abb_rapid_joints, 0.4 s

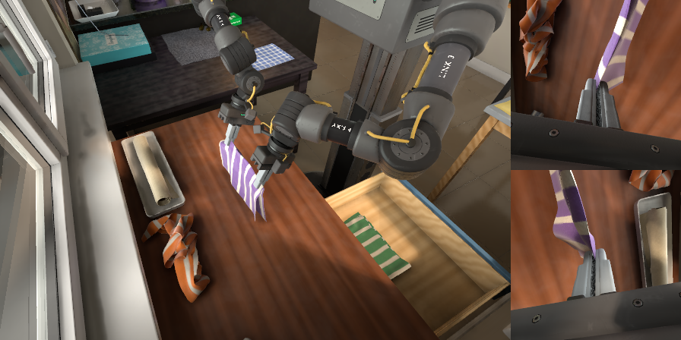R joints 74 9 -112 96 -54 -45 79, 518 -33 959, 46 13 -88, 89 -2 46, 2. L joints 52 29 -75 102 -73 -57 54, 524 169 960, 46 -2 -89, -89 2 -46, 3. Torso joints 939. Camera 783 602 1606, -32 -57 -76, -86 51 -1
T_ROB_R: MoveAbsJ [73.7,9.3,-111.7,96.2,-54.3,-45.1,78.7], vmax, fine, tool0;
T_ROB_R: g_MoveTo 2.3;
T_ROB_L: MoveAbsJ [51.7,28.8,-75.0,102.0,-72.9,-57.3,53.8], vmax, fine, tool0;
T_ROB_L: g_MoveTo 2.6;
Set_torso [939.5];

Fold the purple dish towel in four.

T_ROB_R: MoveAbsJ [74.8,9.2,-111.6,98.8,-55.8,-50.4,80.6], vmax, fine, tool0;
T_ROB_R: g_MoveTo 3.0;
T_ROB_L: MoveAbsJ [52.1,29.8,-74.9,105.3,-71.3,-61.5,53.6], vmax, fine, tool0;
T_ROB_L: g_MoveTo 5.3;
